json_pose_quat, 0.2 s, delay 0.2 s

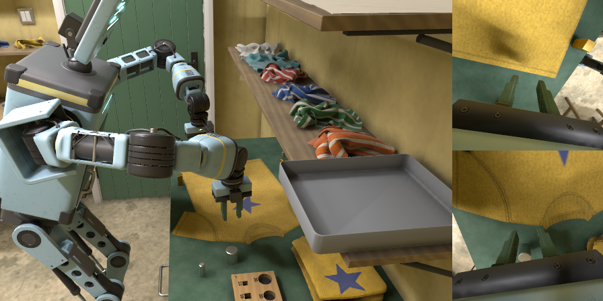R 525 -232 896, 0 1 -100, 98 19 1, 35. L 445 204 895, -1 0 -100, -98 -19 1, 35. Base. Camera 411 -1126 1600, 9 88 -47, 99 -11 0
{"right": {"position": [0.525, -0.232, 0.896], "rotation": [0.000, -0.635, -0.772, -0.004], "gripper": 0.035}, "left": {"position": [0.445, 0.204, 0.895], "rotation": [0.001, 0.772, -0.635, -0.004], "gripper": 0.035}, "base": [0.000, 0.000, 0.000]}

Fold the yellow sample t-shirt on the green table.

{"right": {"position": [0.526, -0.233, 0.866], "rotation": [0.000, -0.636, -0.772, -0.004]}, "left": {"position": [0.445, 0.203, 0.865], "rotation": [0.000, 0.771, -0.637, -0.002]}}
